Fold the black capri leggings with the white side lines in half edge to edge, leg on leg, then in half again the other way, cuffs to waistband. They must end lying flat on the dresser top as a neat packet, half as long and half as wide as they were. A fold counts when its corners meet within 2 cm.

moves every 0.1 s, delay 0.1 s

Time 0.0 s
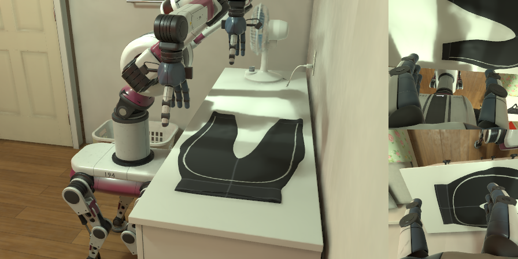C522 R487593514500600500522500598126t500425645i523574647m500574647r477574647e515529588 L539577620500600500478500402126t500576645i523426647m500426647r477426647e548537697

hold
R499497500 L499497500
R498491500500500499500e494491502 L498490501500500499500e492488502
R498483501500500498500e489483504 L496482501e485478504
R496476501e484476506 L495474501499500498500e480471504
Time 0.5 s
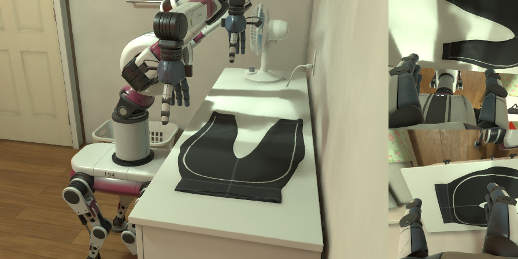C522 R487590514501600500522500598126t500425645i523574647m500574647r477574647e514528588 L539574620501600500478500402126t500576645i523426647m500426647r477426647e547536697

R497473501499500499500e484476506 L496472501e480472503
R500472500e484476506 L500472500e480473501
R501475500500500500500e484476505 L501475500500500500500e481474501
R499477500e483476504 L499476500e482475500
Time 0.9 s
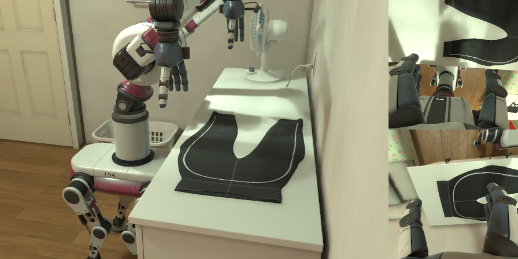C522 R486578514503600499522500598126t500425645i523574647m500574647r477574647e507517590 L538561621502600500478500402126t500576645i523426647m500426647r477426647e538523698

R499480500e486479503 L500480500e485479500
R501480500e487480503 L501481499e485479499
R502480499e487479503 L502481500e485479499
R500479500500500500500e487479502 L500479500500500500500e486479499
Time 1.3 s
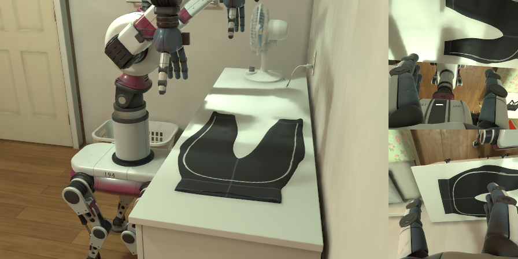C522 R486569514503600500522500598126t500425645i523574647m500574647r477574647e501508592 L538552621502600500478500403126t500576645i523426647m500426647r477426647e531513698

R501479500e488479502 L501480500e486479498
R502481499500500501500e489480502 L503481499500500501500e487480497
R502482499e490481501 L503483499e489482497
R502485499500500501500e492483501 L503486499e491484498
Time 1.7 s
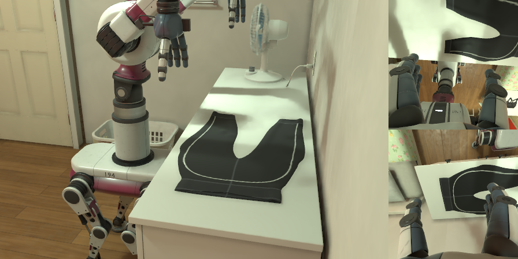C522 R486560514501600500522500598126t500425645i523574647m500574647r477574647e496499593 L538544621501600500478500403126t500576645i523426647m500426647r477426647e525505697

R502490500e495486500 L503491500500500500500e494487498
R502497500500500501500 L503498500500500501500e498494499
hold
hold
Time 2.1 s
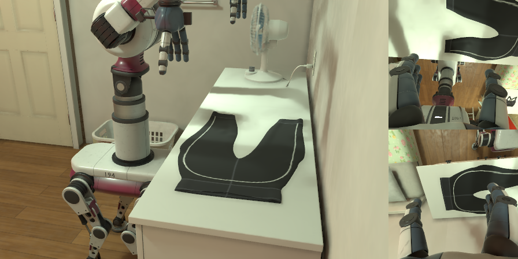C522 R486557514500600500522500597126t500425645i523574647m500574647r477574647e494494593 L539541620500600500478500403126t500576645i523426647m500426647r477426647e523499697

L500498500
hold
R499499500
R501502497500500499500
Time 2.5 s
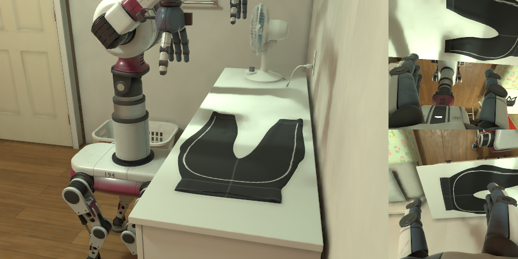C522 R487557514500600500522500598126t500425645i523574647m500574647r477574647e494494593 L539541620500600500478500403126t500576645i523426647m500426647r477426647e523500697

R502508492499501496500
R502515484498502492500
R502523475496503489500e493495478
R503531468494506486500e490494473
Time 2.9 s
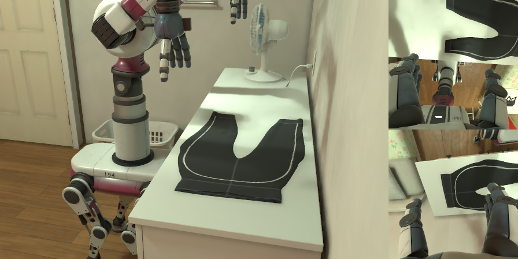C522 R488562509508600498524500597126t500425645i523574647m500574647r477574647e493494590 L539541620500600500478500403126t500576645i523426647m500426647r477426647e523500697

R501537462492510484500e487494467
R495543458491515483500e483495460
R488548457490520483500e479496456
R478554460491526486500e475499452
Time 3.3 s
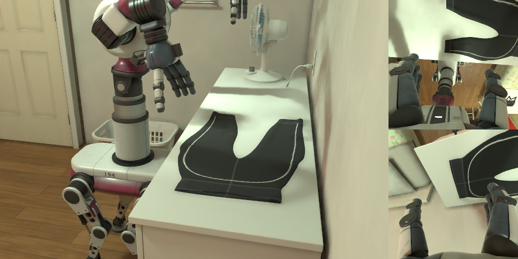C522 R488579492529594485541502591126t500425645i523574647m500574647r477574647e488492575 L539541620500600500478500403126t500576645i523426647m500426647r477426647e523500697

R467560467493532490500e471502450
R457565479496536495500e467505450
R453566492500539500500e464507453
R456562506505540503500e462508457
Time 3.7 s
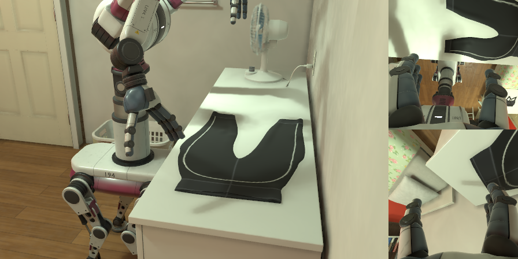C522 R474605479528589464578501563126t500425645i523574647m500574647r477574647e477493553 L539541620500600500478500403126t500576645i523426647m500426647r477426647e523500697

R466554518509539504500e462509463
R481543524512535504500e464509469 L500500500
R499529523513529504500
R515514518513523503500
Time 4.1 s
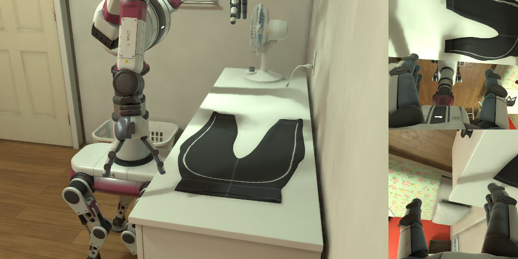C522 R462626486504595468599501514126t500425645i523574647m500574647r477574647e461497537 L539541620500600500478500403126t500576645i523426647m500426647r477426647e523500697

R525502513512518502500e470504485
R529494510512514500500e475504488
R529489509511511499500e480504491
R527486509510509499500
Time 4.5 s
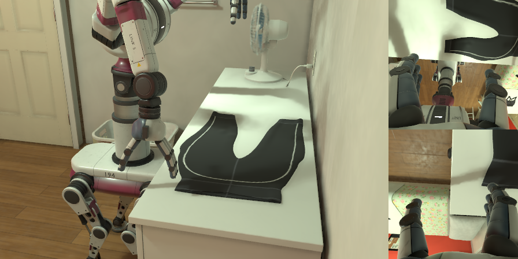C522 R472626492496599486599503489126t500425645i523574647m500574647r477574647e450499530 L539541620500600500478500403126t500576645i523426647m500426647r477426647e523500697

R523486509510507499500
R518488508508505498500
R512492506506503498500
R506496504503502499500
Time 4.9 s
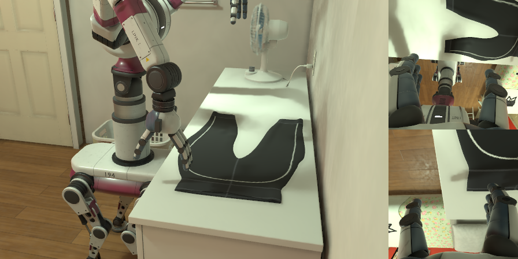C522 R481620496496600499598503480126t500425645i523574647m500574647r477574647e445500528 L539541620500600500478500403126t500576645i523426647m500426647r477426647e523500697

hold
hold
hold
hold
L501503500501500499500
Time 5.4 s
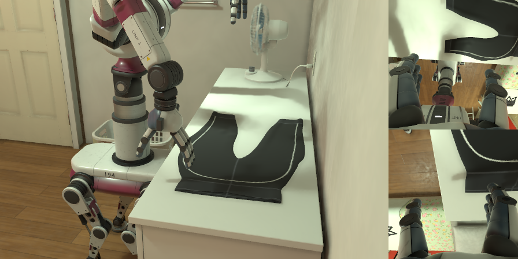C522 R482620497497600501598503479126t500425645i523574647m500574647r477574647e444500528 L539541620500600500478500403126t500576645i523426647m500426647r477426647e523500697

L503508499503501497500
L504515498504501494500
L506521498506502491500
L509527499508504488500e502507490
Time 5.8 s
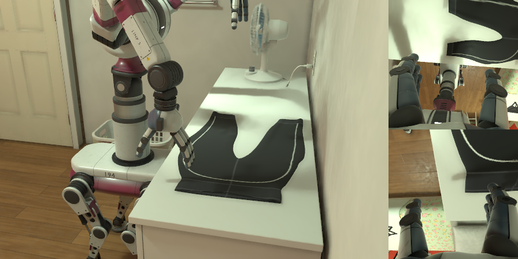C522 R482620497497600501598503479126t500425645i523574647m500574647r477574647e444500528 L541546620506600505477506403126t500576645i523426647m500426647r477426647e523500695

L511532498509505486500
L512537497510507483500
L512539496511510481500e500509483
L512541495512513479500e499510481
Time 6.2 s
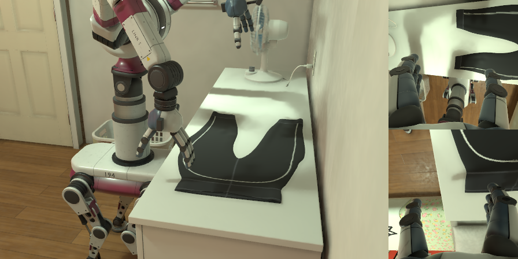C522 R482620497497600501598503479126t500425645i523574647m500574647r477574647e444500528 L546560619528594517472525408126t500576645i523426647m500426647r477426647e523503690

L511543494512516477500e499512479
L509542491511520476500e498511481
L505539487508525477500e497509483
L501534485501528480500
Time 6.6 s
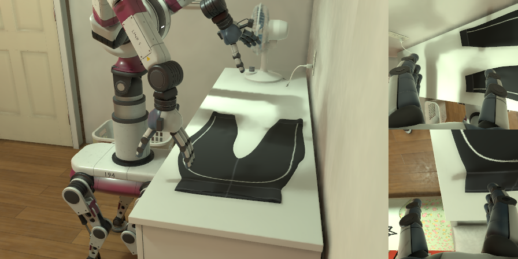C522 R482620497497600501598503479126t500425645i523574647m500574647r477574647e444500527 L551577616562576520462551423126t500576645i523426647m500426647r477426647e523508681

L496522484489529488500e504495514
L491504480476528497500e508487534
R500499501 L485489471467525504500e507484540
L477480462464525509500e504486536
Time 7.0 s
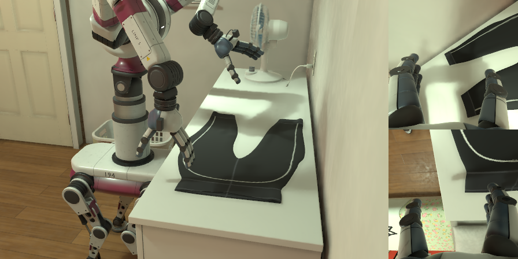C522 R482620497497600501598503479126t500425645i523574647m500574647r477574647e444500528 L550583607573565478441543432126t500576645i523426647m500426647r477426647e524507685

L467477458466527512500e504491531
L455477464471530515500e503493528
L444482474477532517500e502494524
L436490486485534518500e501496519
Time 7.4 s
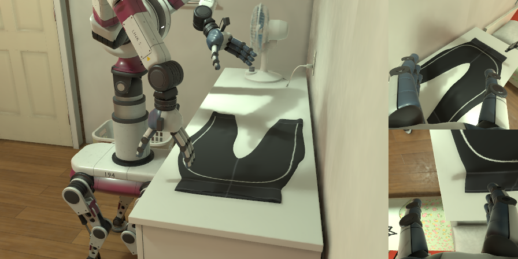C522 R482620497497600501598503479126t500425645i523574647m500574647r477574647e444500528 L534574590542553427413502451126t500576645i523426647m500426647r477426647e525502697

L435502497495534517500e503500514
L439515506503532514500e503503505
L447527514509529511500e503504498
L456536522515527508500
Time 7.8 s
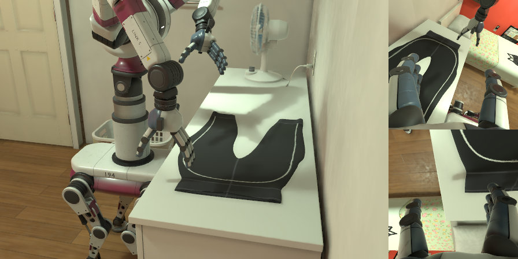C522 R482620497497600501598503479126t500425645i523574647m500574647r477574647e444500528 L506578589493554416402479495126t500576645i523426647m500426647r477426647e525501702

L467540530519524504500e503506493
L477542536522520501500e502505492
L489543540524516497500e500504490
L500541541525513494500e500504490
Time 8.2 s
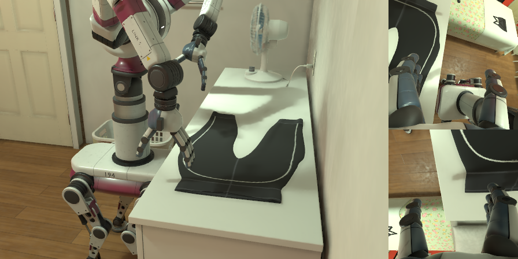C522 R482620497497600501598503479126t500425645i523574647m500574647r477574647e444500528 L492595602467573440406472519126t500576645i523426647m500426647r477426647e526503698

L509537540524510491500e500503491
L516533539523507489500e500505490
L520528536521505488500e500503492
L524523531518503487500e499502492
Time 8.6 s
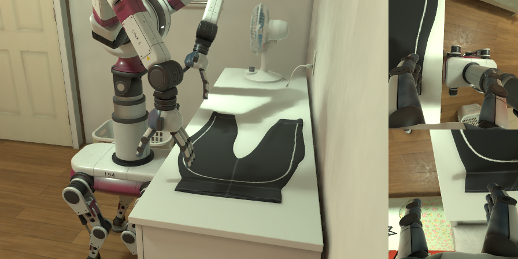C522 R482620497497600501598503479126t500425645i523574647m500574647r477574647e444500528 L496611620471592473405477523126t500576645i523426647m500426647r477426647e526505695

L525517526516502486500e499502492
L524513522513501487500e499501494
L522509517510500489500e499501495
L518506513508500491500e499500496
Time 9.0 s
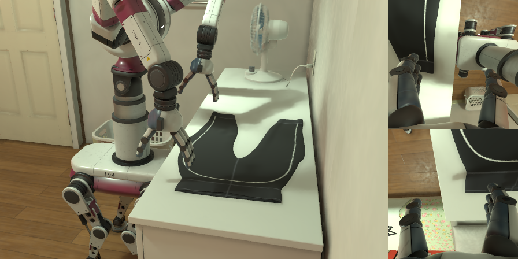C522 R482620497497600501598503479126t500425645i523574647m500574647r477574647e444500527 L506618631488599493403489522126t500576645i523426647m500426647r477426647e526506693

L513504509506500493500e499500496
L508502505504500495500e499501496
L504501502e499499498
Le499499499
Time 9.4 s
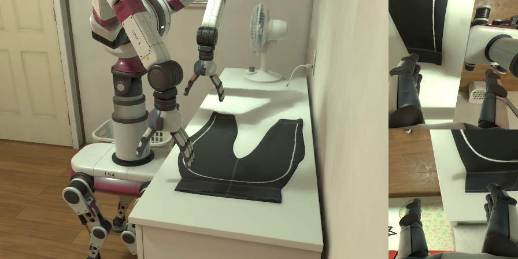C522 R482620497497600501598503479126t500425645i523574647m500574647r477574647e444500528 L511620635496600501402496521126t500576645i523426647m500426647r477426647e526507691

L500500500
hold
Rt500501500i500498500m500498500r500498500 Lt500498500i500502500m500502500r500502500
R500506500t500503501 L500506500t500497502i500502501m500502501r500502501
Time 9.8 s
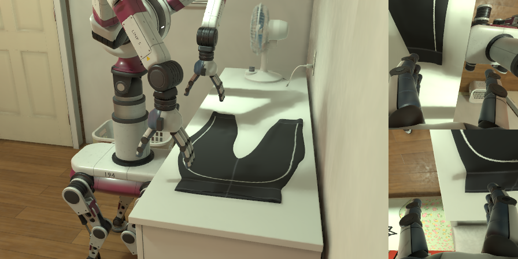C522 R482620497497600501598503479126t500425645i523574647m500574647r477574647e444500528 L512620635496600501402496521126t500576645i523426647m500426647r477426647e526507691

R499514500t500501500i500499500m500499500r500499500 L499514500t500499500i500501500m500501500r500501500
R499524500t500504500 L499523500t500497500i500501500m500501500r500501500
R499531500t500509503i500495502m500495502r500495502e506509495 L499530500t500490503i500505502m500505502r500505502e503517485
R499529500t500503500i500495500m500495500r500495500e507520490 L498529500t500497500i500504500m500504500r500504500e503517486
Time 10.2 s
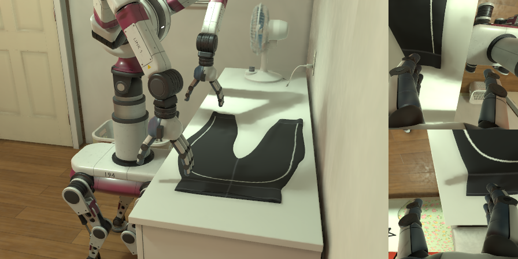C522 R482627497497600501598503479126t500428646i523572647m500572647r477572647e446503526 L511627635496600501402496521126t500572646i523428647m500428647r477428647e526509688

R499521500t500503499 L499521500t500498499e502512490
R499511500i500498499m500498499r500498499 L500511500t500500498i500502499m500502499r500502499
R499503500500500500500t500501499i500499499m500499499r500499499 Lt500499498i500502499m500502499r500502499
Rt500506502i500497501m500497501r500497501 Lt500497501i500501500m500501500r500501500
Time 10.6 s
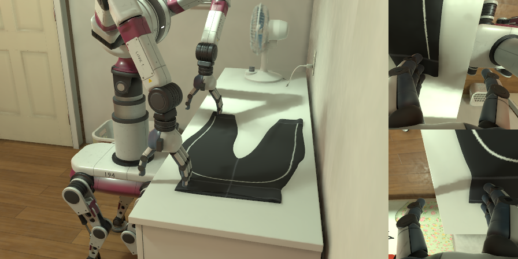C522 R481635497497600501598503479117t500432645i523567647m500567647r477567647e448510523 L511635635496600501402496521118t500568646i523433647m500433647r477433647e528515683

Rt500499500i500500499m500500499r500500499 Lt500501499i500499499m500499499r500499499
Rt500503500i500498500m500498500r500498500 Lt500497501i500502500m500502500r500502500
R501501500t500499499i500501500m500501500r500501500 L500501501t500501500i500499500m500499500r500499500
R502503500500499500500t500499499 L501502501t500493501i500504501m500504501r500504501
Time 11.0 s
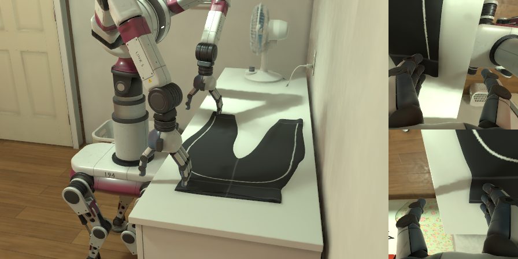C522 R481635497497600501598504479113t500434646i523565647m500565647r477565647e448510523 L511635635496600501402496521115t500567646i523434647m500434647r477434647e528515683

R502504499i500501500m500501500r500501500 L501504500t500500499i500501500m500501500r500501500
R501504499 L501505500i500501500m500501500r500501500
R500504500 L500505500t500503499
R500505500 L500504500
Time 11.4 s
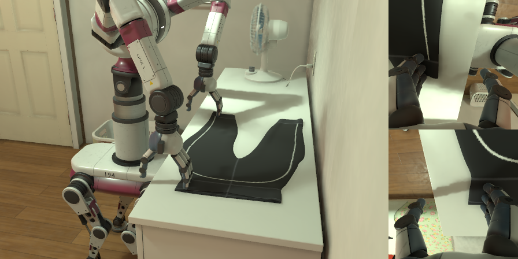C522 R482636497496600501598504480115t500433645i523566647m500566647r477566647e449511522 L511637635496600501402496521112t500566645i523435647m500435647r477435647e528516682

R500505500 L500504500
R500505500 L499505500
R500500500 L500500500
hold
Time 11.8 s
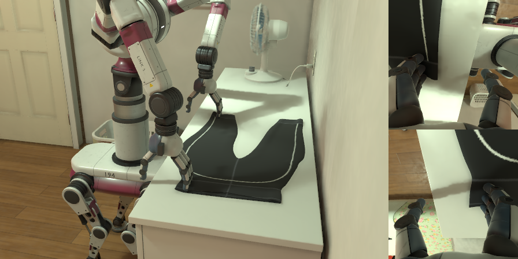C522 R482638497497600501598503480115t500433645i523566647m500566647r477566647e450512522 L511638635497600501402497521114t500567645i523435647m500435647r477435647e528517681

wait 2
Rm500499500
Ri500499500
hold
R500501500 L499501499499499500500
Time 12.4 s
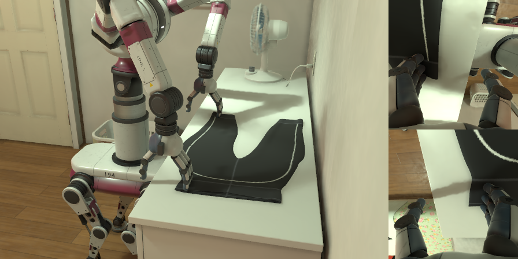C522 R482637497497600501598503480115t500433645i523566647m500566647r477566647e450512522 L511638635496600501402496521114t500567645i523435647m500435647r477435647e528517682

R499503500t500502500i500497500m500497500r500498500 L498502499499499499500t500497500i500502500m500501500r500502500
R494506501499500495500i500499500m500499500r500499500 L494505501499500493500t500496501i500501500r500501500e490494485
R487509503498501488500t500501500i500498500m500498500 L489508503498500487500t500498500e481490472
R488508503498501490500t500503501i500497501m500497501r500498501 L489506502497500490500t500497500i500501500m500501500r500501500e492502485
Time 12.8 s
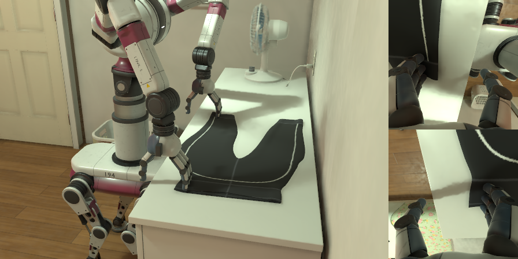C522 R481639497502600499598497479113t500434645i523565646m500565646r477565647e448512521 L510639635503600499402503520111t500565645i523436647m500435647r477435647e526516679

R494505502499500496500t500501500i500497500m500497500r500498500 L494503501498500496500t500492501i500504501m500504501r500504501e513516510
Rt500503501i500497501m500497501 Lt500501500i500501500m500501500r500501500e526527527
R500501501t500508501i500494501m500494501r500495501 Lt500499500i500501500m500501500r500502500e526534529
R498502500t500499500i500498501m500498501r500499500 L499501500500500499500t500503499e523535527
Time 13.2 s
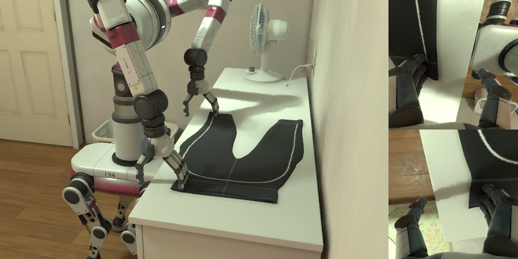C522 R479640498510599498597490479110t500436646i523564646m500564646r477564647e442512520 L508640636510599497403510520106t500561646i523438647m500437647r477437647e528520680

R490505502499500495500t500502501i500496501m500496501r500498501 L492504502500500494500i500499500m500499500r500501500e517535514
R480508506497500488500t500500499i500495500m500495500r500496500 L484508506498500488500t500496500i500502500m500502500r500503500
R472508507498501487500i500495500m500495500 L474506505497501487500t500496500i500504500m500504500r500505500
R471506506499501491500t500502499i500495500m500495500 L472504504497501491500
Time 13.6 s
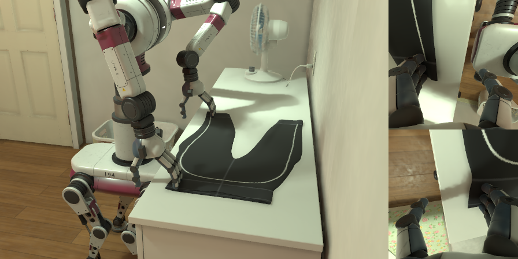C522 R474641499521598495595478479105t500439646i523561647m500561647r477561647e436512519 L503642637521598495405522520106t500562645i523437647m500437647r477438647e533531683

R483503506t500502499r500497500 L484503504498500496500i500504500m500504500r500504500
R494502503499500500500t500499500i500498500m500498500r500499500e501498501 Lt500501500i500501500m500499500r500501500
Ri500498500m500498500r500499500e508498501 Lt500495501i500503501m500502501r500504501
Rt500501500i500497500m500498500r500499500e507497501 Lt500501500i500499500m500499500r500501500
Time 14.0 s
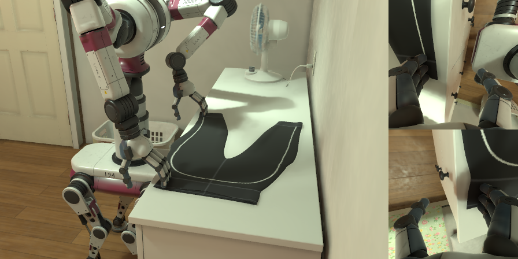C522 R468642501527596494594472479102t500440645i523559646m500559646r477559647e428512519 L498643638527596493406528520102t500560645i523441647m500440647r477441646e530533676

R499501500t500508501i500494501m500494501r500495501 L500500500t500497500i500502500m500503500r500504500
Rt500501500i500498501m500498501r500499500e505499500 Lt500501499i500500499m500499499r500501500
Rt500505500i500495501m500495501r500497500 Lt500499500r500502501
Rt500498499i500498500m500498500r500500499e506500500 Lt500493500i500503500m500502500r500504500
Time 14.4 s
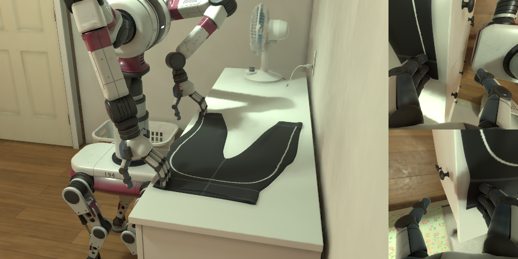C522 R468642501527596494594472479098t500443646i523558646m500558647r477558647e429512519 L498643638527596493406528520099t500558645i523442647m500441647r477443646e530533675

Rt500503500i500496500m500496500r500498500 Lt500501500i500501500m500502500r500501500
Rt500498499i500499500m500499500r500499500e506498501
Lr500499500
Re507498501
